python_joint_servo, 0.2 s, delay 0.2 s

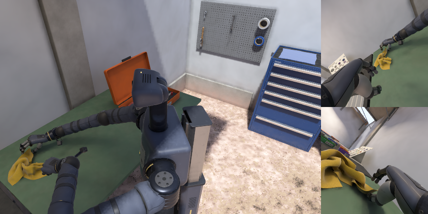R joints 55 36 -61 32 -1 30 63, 784 -367 834, 67 26 -69, 65 25 72, 36, tips 15 21 125, 24 72 126, 6 72 125, -10 40 66, -21 39 60. L joints 90 22 -99 109 35 -54 73, 538 -83 953, 25 -18 -95, -77 56 -31, 35, tips 15 -22 124, 24 -72 125, 7 -72 125, -10 -40 66, -22 -39 60. Torso joints 652. Base. Camera 165 649 1803, -15 -80 -58, -98 18 1
right.servo_j([0.968, 0.623, -1.056, 0.563, -0.021, 0.522, 1.101])
right.gripper.move(0.036)
right.move_thumb(0.015, 0.021, 0.125)
right.move_index(0.024, 0.072, 0.126)
right.move_middle(0.006, 0.072, 0.125)
right.move_ring(-0.010, 0.040, 0.066)
right.move_little(-0.021, 0.039, 0.060)
left.servo_j([1.576, 0.379, -1.720, 1.903, 0.614, -0.944, 1.266])
left.gripper.move(0.035)
left.move_thumb(0.015, -0.022, 0.124)
left.move_index(0.024, -0.072, 0.125)
left.move_middle(0.007, -0.072, 0.125)
left.move_ring(-0.010, -0.040, 0.066)
left.move_little(-0.022, -0.039, 0.060)
torso.move(0.652)
base.move(0.000, 0.000, 0.000)

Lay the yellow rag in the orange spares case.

right.servo_j([0.959, 0.628, -1.050, 0.569, -0.017, 0.523, 1.094])
right.gripper.move(0.018)
right.move_thumb(0.015, 0.031, 0.125)
right.move_index(0.024, 0.062, 0.126)
right.move_middle(0.006, 0.063, 0.125)
right.move_ring(-0.010, 0.040, 0.065)
right.move_little(-0.021, 0.039, 0.059)
left.move_index(0.024, -0.071, 0.125)
left.move_middle(0.007, -0.071, 0.125)
left.move_little(-0.021, -0.039, 0.060)
